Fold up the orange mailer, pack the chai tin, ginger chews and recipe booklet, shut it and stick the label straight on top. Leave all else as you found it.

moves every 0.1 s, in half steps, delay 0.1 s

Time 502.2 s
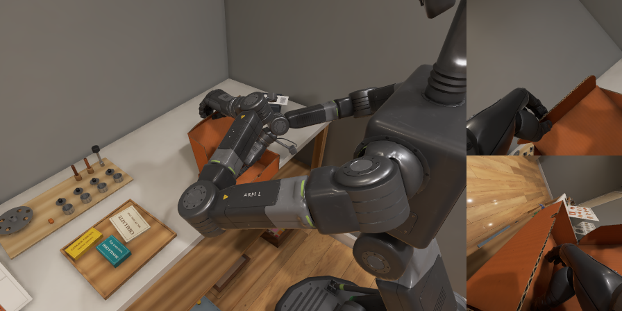C540 R499703470462589525439496421087t509495624i517598625m504597625r487599622l472597606e604644487 L476637465455582536555557439003t516463624i519444626m504445624r487448622l472448609e478631363

Lt499511500i502492500r501489500l500487500
Lt499509501m500495501r501492500
Rt506504501i504498501m500501500 Lt499503501l501494500
Rt506503501 Lt500498500
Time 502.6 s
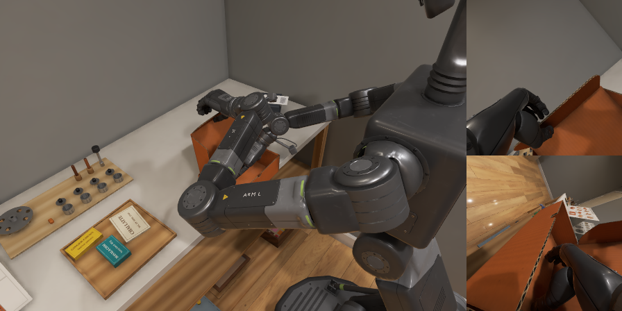C540 R499703470462589525439496421087t509495624i517598625m504597625r487599622l472597606e604644487 L475637465455582536555557439024t515475624i520435626m504437625r488436622l472435609e478631363

Rt506502501
Rt506501501i504499500 Lt500497500m500499500
Lt500497500
Lt500497500
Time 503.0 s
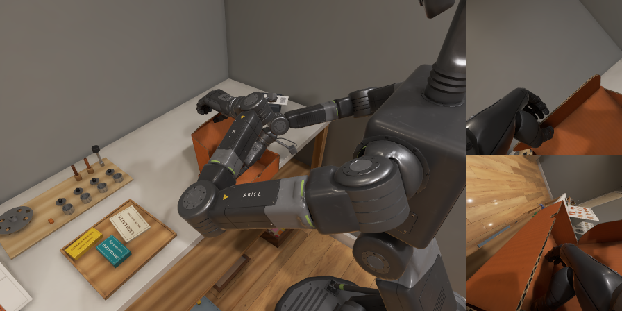C540 R498703470462589525439496421088t509495624i517598625m504597625r487599622l472597606e604644487 L475637465455582536555557439022t515473625i520435626m504436625r488435622l473433609e478631363

R505526502 L503488497t500500499i501498500m500497500r500498500l500497500
R509512501t506501501 L516466487
R505504502504500498500 L526448479t500504500i500496500m500496500r500496500l500496500
R494496502511500506500 L531440476t500504500
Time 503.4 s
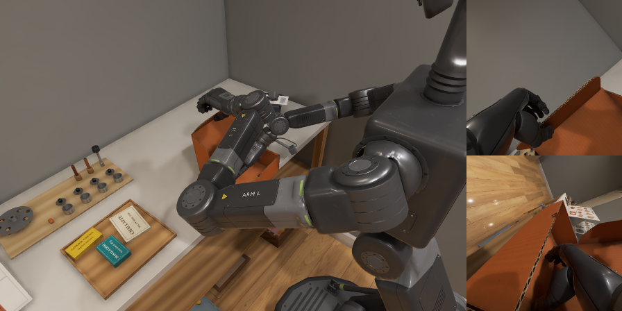C540 R499703470463589525439497421087t509496624i518600624m504598625r487599622l472597606e604644487 L477633463455582536555557439025t515474624i521433626m504433625r488433622l473431609e478629363

R486496503515502511500 L532432463498498494500t500506500i500496500m500496500r500495500l500496500e491470510
R483496507514502514500 L531428444498496484500t500504500e486462502
R484498509512500513500t501499500i500499501m500501500 L520424427496492476500t500503500i500496499m500496500r500496500l500496500e486466497
R483500511511500511500 L507430417494492470500t500501500e485468489
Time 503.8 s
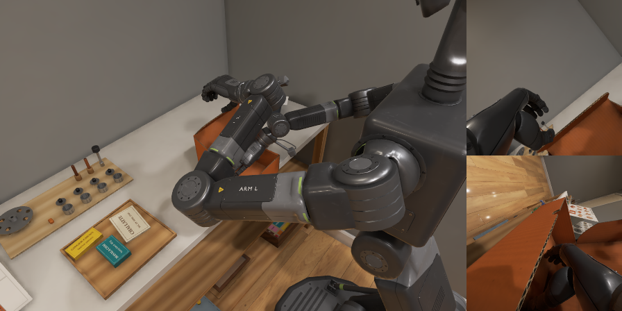C540 R496702472456583533439499421087t514496625i521599625m504598625r487599622l472597606e605645486 L484619454461585535560552439035t515479624i521429626m504429625r488428622l473426609e475623364

R485500511508500508500 L494438412493492468500t500502500i500496500m500496500r500496500l500496500e484474476
R489500509 L480450404494492470500e474464448
R486498512i501498500 L468468401493492473500t500504500i500496500m500496500r500496500l500496500e465450410
R479498517 L458484398494494474500i500497500e470442380
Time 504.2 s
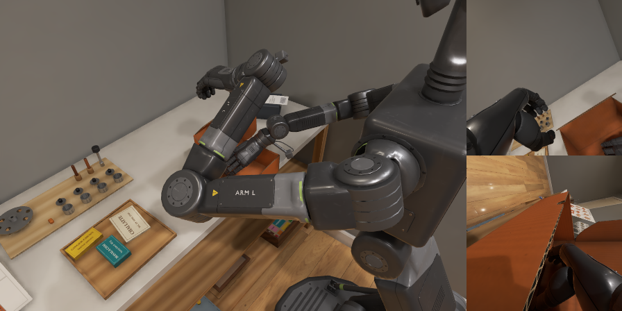C540 R492702474452580536439499421089t515495625i520599626m504598625r488599622l472597606e603645486 L482607436478593530573536441042t515481624i521425625m504424625r488424622l473422609e470615353

R471500525502502499500l500502499 L452498399494494474500t500504500i500496500m500496500r500496500l500496500e483458369
R467500529 L450512404493494477500e498486375
R464500532l499502499 L449526408492494480500t500504500i500496500m500496500r500496500l500497500
R462500535 L450538415492496482500l500498500
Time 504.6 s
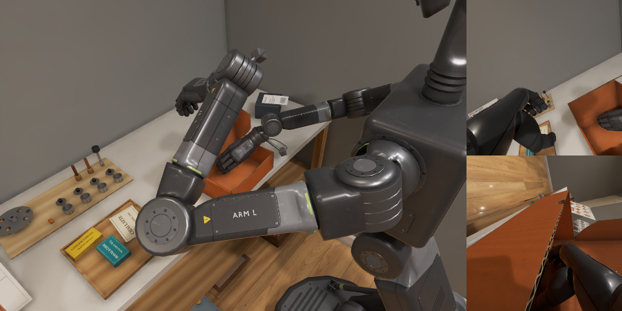C540 R487702478452580536439499421088t515495625i521599625m504598625r488599622l473598606e598644485 L474608417491596525579522443049t514485624i521421625m504420625r488420622l472418609e468610333

R465502532 L452550420491496484500t501504500i500496500m500497500r500496500l500498500
R473502529 L454560426492496486500m500498500l500498500
R479502522 L457568431491496489500t500504500i500496500m500496500r500496500l501498501
R485502517 L458574440492498492500t500503500
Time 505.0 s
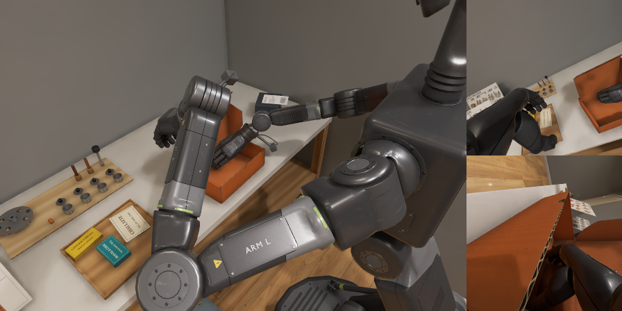C540 R479702486452580536439499421088t515495625i520599625m504598625r488599622l473598606e589642482 L463620398504598519583507445058t515490624i521416625m504417625r488415622l472415609e476612304

R498494505498500496500l499502499 L459580448491498495500t500504500i500496500m500496500r500497500l501498500
R516478491494500490500 L460588456491496495500t500503500l500497499
R530458479489500483500 L463592463490496498500t500504500i500496500m500496500r500496500l499495499
R538442471485500480500l500501499 L466592469491498499500l500497499
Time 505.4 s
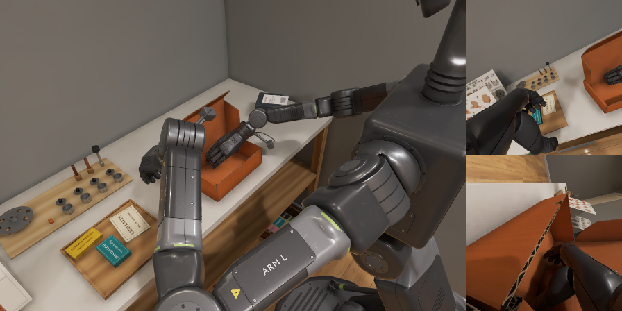C540 R479699485456583534439500421088t515495625i521598625m504598625r488599622l472598606e589639484 L454638387508599513585500447067t515494624i521412625m504412625r487412622l473411609e483610291

R540434471483502479500l500501500e516460534 L466594475492498501500t500504500i500496500m500496500r500496500l500496499
R540432471480506478500 L465596482491498504500l500497499
R537438474479514481500t500501500i499499500r500499500l499501500 L464596487490498506500t500504500i500497500m500496500r500496500l499496498
R531450481481520486500t500507501i499496501m500498500 L464596491490498508500t500503500i500498500e499534513
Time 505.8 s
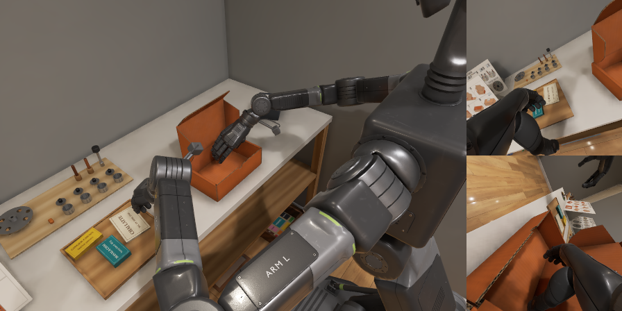C540 R488687479470592524436499423088t515495625i521598625m504598625r488599622l472599605e593632491 L445659382507600506585497448075t515498624i521408625m504408625r487408622l472406608e485613291

R529462486483526490500t500499500i500499500m501500500r500498500 L466596497490498508500l500498499e497536519
R528466489484528492500t500506501i500496501m500498500 L470596501493498509500
R527466491486530493500t500499499i500501499l501500500 L479572502495500509500
R525468492486528493500t500504500i500499500r500499500l501500500 L492534501
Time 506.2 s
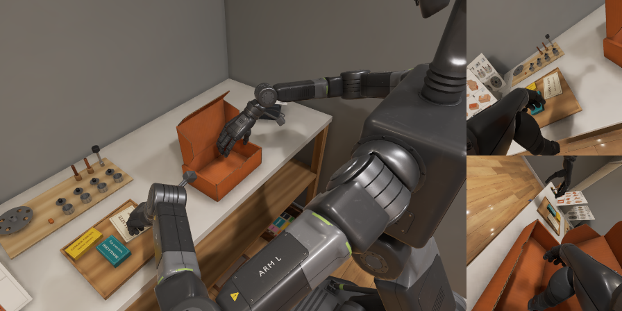C540 R494679476481597517423496437081t515499626i521594626m504597625r488597622l472597606e597629494 L438679381502600500586498449079t515500624i521406625m504406625r487405622l473407608e484621295

R533472497488528496500t500513501i500494501m500496500r500497500l500498501 L500506500
R550484510494528502500t500500499i500499500m500497500
R558494519499530509500t500504500i500497500r500496500l500497501
R557496522500534511500t500493499i500503499m500498500r500498500
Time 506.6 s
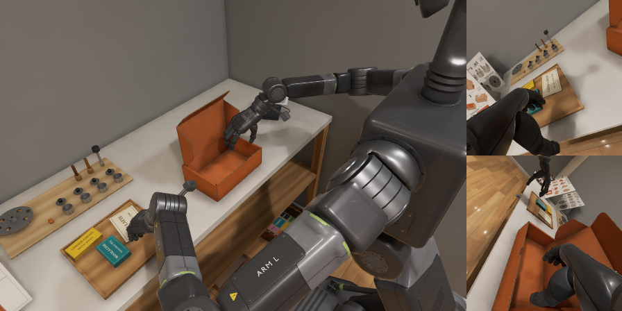C540 R502675476485598515411493455073t515505625i521592626m504594625r488594622l473595607e608629497 L437682381501600500586499448080t515500624i521406625m504406625r487405622l473407608e484622295

R552494522498536512500t500500499i500498499m500496500r500496500l500497501
R549490523498536512500m500496500
R548486528498538512500t500502500i500496500m500495500r500495500l500496502
R551482535498538510500t500504500i500497500m500498500
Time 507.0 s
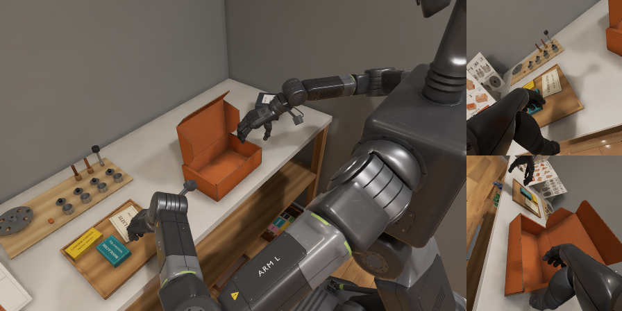C540 R512673481481596519403485479070t515504624i521590625m504590625r488590622l473592608e622632497 L437681381501600500586499448080t515500624i521406625m504406625r487405622l473407608e484622295

R548478543496538510500t501514500i500492501m500496500r500496500l500496501
R545472553493538509500t500504500i500496500r500497500e553486502
R540466566490536508500t500502500i500496500m500495500r500496500l500496500
R534460581489536505500t500506499i500496499
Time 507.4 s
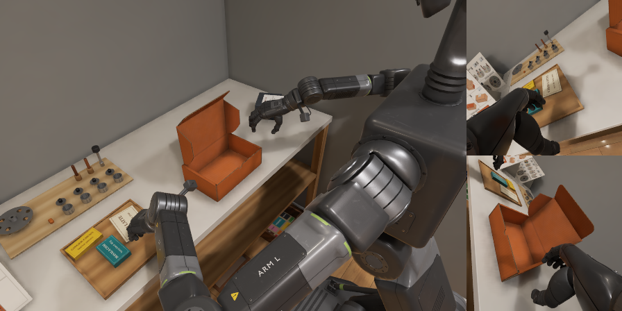C540 R522668491480596520403478508057t515512625i521583626m504585625r488585621l473587609e633630497 L437681381501600500586499448080t515500624i521406625m504406625r487405622l473407608e484622295

R534464592485532500500t500501500i500498500m500498500l499499500
R537468601482528494500t500503500i500497500m500498500r500497500l499498500
R551472602482522488500t500512498i500492499m500494499r500495500l500496500
R565474590482514482500t500502500i500497500m500495500
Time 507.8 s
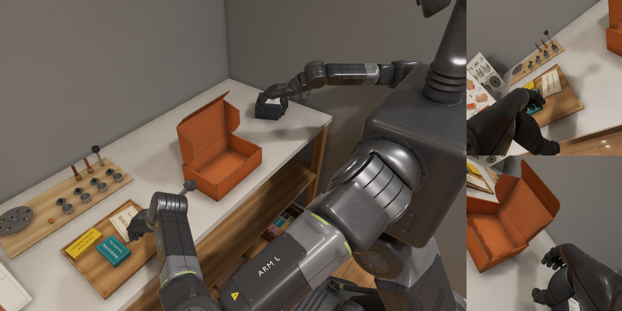C540 R529661511485598514407481531050t515515624i521580625m504582625r488582622l472583609e639623499 L437681381501600500586499448080t515500624i521406625m504406625r487405622l473407608e484622295

R578478578483506479500t500509499i500495500m500496500
R583484565485500478500t500494501i500502501m500500501
R566488544488498481500
R532492519m500501500
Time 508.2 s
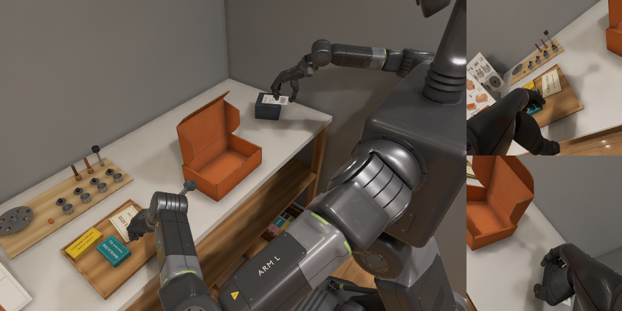C540 R546658526500600502407499536042t515520624i521576626m504578626r488579622l473581609e645615500 L437681381500600500586499448080t515500624i521406625m504406625r487405622l473407608e484622295

R508498503
hold
hold
hold
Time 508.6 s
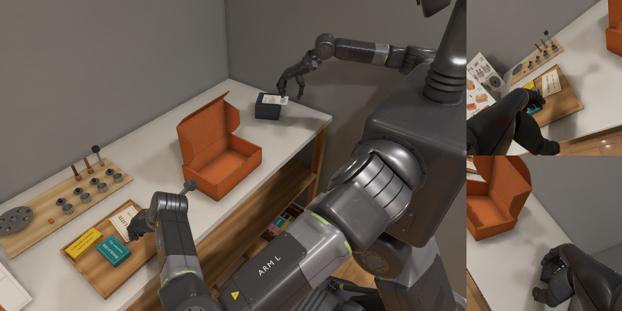C540 R548657527503600500407502535047t515516624i521577626m504578626r488579622l473581609e645615500 L437681381501600500586499448080t515500624i521406625m504406625r487405622l473407608e484622295

hold
R503498497 L504496498
R505496496 L506494498
hold
hold
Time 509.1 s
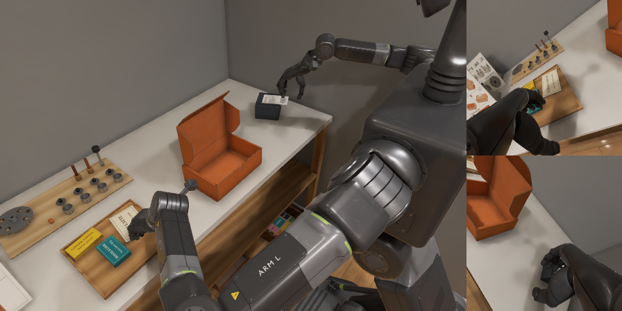C540 R548657527503600500407502535047t515516624i521577626m504578626r488579622l473581609e646614499 L438681381500600500586499448080t515500624i521406625m504406625r487405622l473407608e485621294

hold
hold
B502506497
B506518491
B512532483
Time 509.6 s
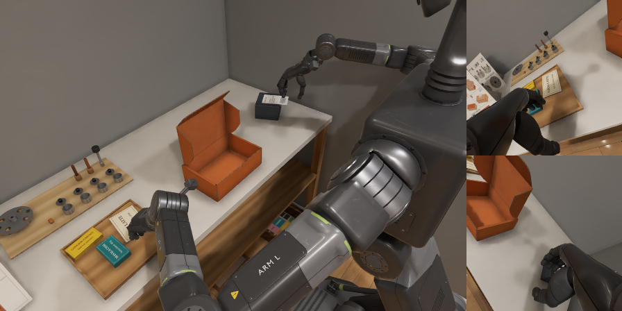C540 R549657526502600500407502536047t515516624i521577626m504578626r488579622l473581609e644614497 L436680382500600499585500448080t515500624i521406625m504406625r487405622l473407608e481621294

B516544478
B519552474
B520555473
B519552474
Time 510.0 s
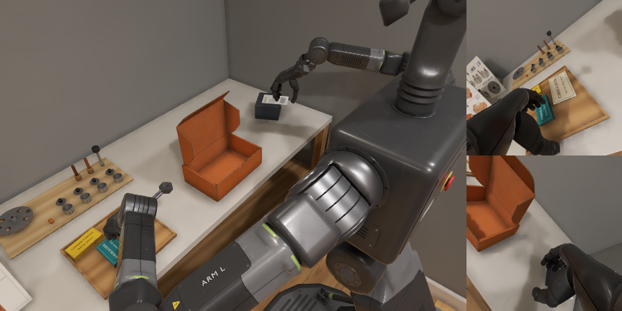C540 R540657518503600500409502542047t515516624i521577626m504578626r488579622l473581609e636615487 L419681381500600500582499442080t515500624i521406625m504406625r487405622l473407608e463621292

B516544478
B512532483
B507518490
hold
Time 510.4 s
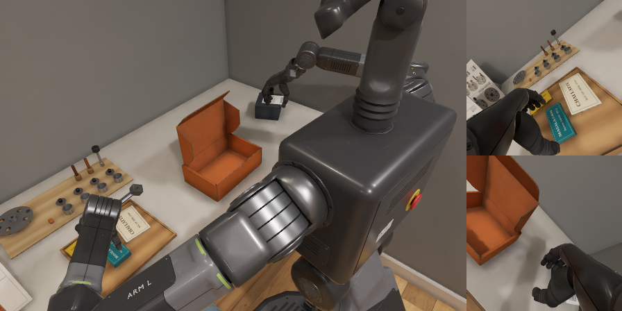C540 R531657512503600500412503548047t515516624i521577626m504578626r488579622l473581609e625614472 L402681383501600500578499437080t515500624i521406625m504406625r487405622l473407608e438622291

hold
hold
hold
hold
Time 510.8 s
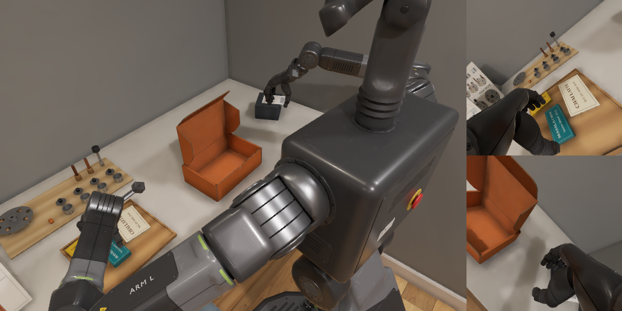C540 R533657513502600500412502548047t515516624i521577626m504578626r488579622l473581609e625614473 L404680383500600499578500437080t515500624i521406625m504406625r487405622l473407608e438621291

hold
hold
hold
hold
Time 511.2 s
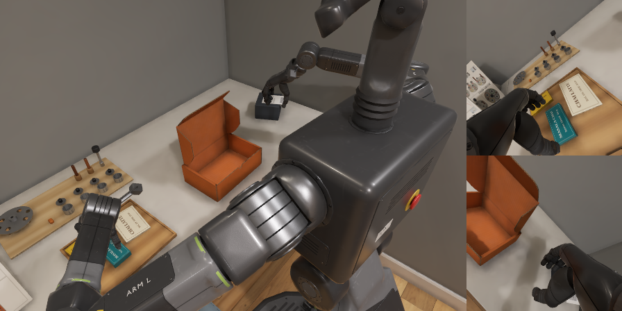C540 R532657512503600500412502548047t515516624i521577626m504578626r488579622l473581609e625615473 L403681383501600500578499437080t515500624i521406625m504406625r487405622l473407608e438621291

Lt500502500i500497499
Lt500510499i500488497m500494499r500497499l499497499
Lt500522494i500476490m500481494r500488496l499491496
Lt501529486i500474487m500472488r500478492l498482490
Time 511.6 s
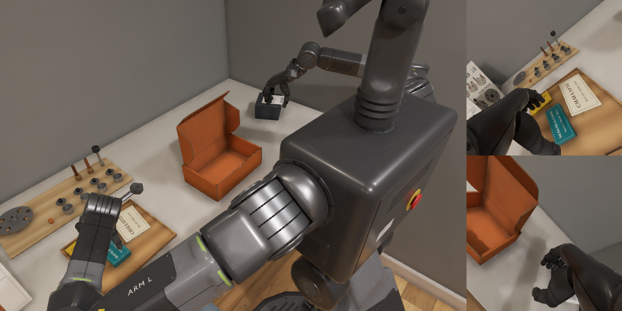C540 R532657513503600500412502548047t515516624i521577626m504578626r488579622l473581609e625614473 L403681383500600500578499437096t515512623i521393622m504398623r487400621l472403606e438621291

Lt502525484i500478486m500474486r500475489l498477483
Lt499514488i500487490r500478487l498480483
Lt499504495i500494495m500492494
Lt499501497r500493494
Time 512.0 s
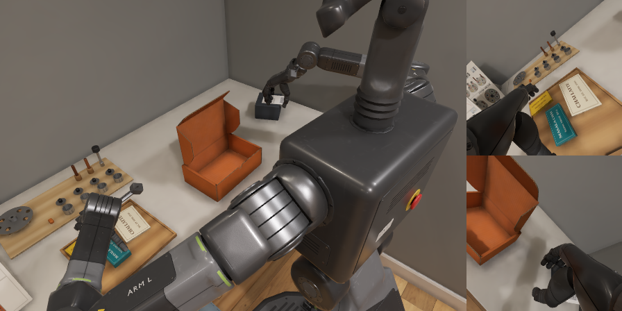C540 R532657513503600500412502548047t515516624i521577626m504578626r488579622l473581609e625614473 L403681383500600500578499437096t515536607i521371607m504372609r487372607l470379588e438621291

Lt500500499r500497498l499496495
L500504500t500498502r500503503l501500500
L501514502t500496503i500502501m500501501l501501501
L502524504t500499502i500502502m500502502r500502502l501502503
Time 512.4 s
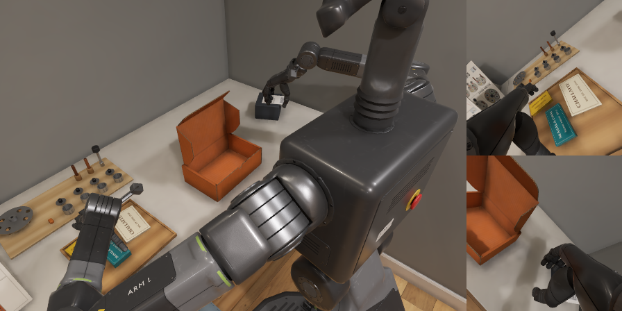C540 R532657513503600500412502548047t515516624i521577626m504578626r488579622l473581609e625614473 L403682383500600499578499437096t515534608i521371607m504370608r487372607l470378587e438622291

L500526504t500497504i500504504m500505504r500505504l501503504
L500526504t500491507i500509508m500509508r500505504l501504505
L500524504t500495504i500501500m500501500r500504503l501502502
L502526504t500495503i500502501m500501500r500503502l501502502
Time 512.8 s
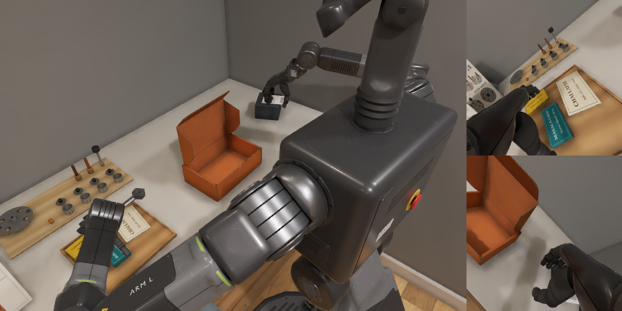C540 R532657513503600500412502548047t515516624i521577626m504578626r488579622l473581609e625614473 L403688384500600499578499437096t515527614i521378613m504377614r487377611l472382592e439625293

L502528504501500502500t500501499i500504503m500504503r500504503l500504503
L499532503t500496503i500510508m500511509r500505504l500505505
L500534504t500492505i500510508m500510508r500504503
L501534502t500496503i500501500m500499499r500503502l500501501
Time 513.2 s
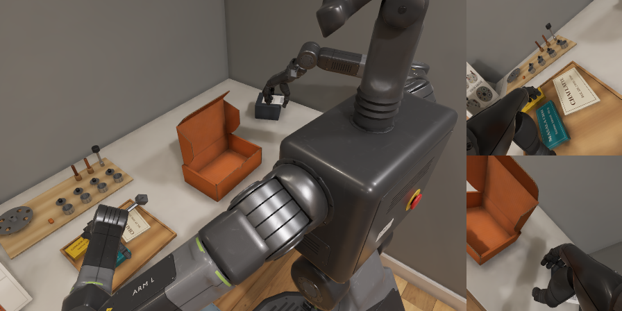C540 R532657513503600500412502548047t515516624i521577626m504578626r488579622l473581609e625614473 L403695386500600500578500437096t515523617i521384619m504385620r488382615l472387596e439629295

L502534499t500504497i500503501m500502501l500502501
L502526499t500502499i500502501r500503502l500502501
Lt500498501r500503502
Lm500502501l500500501
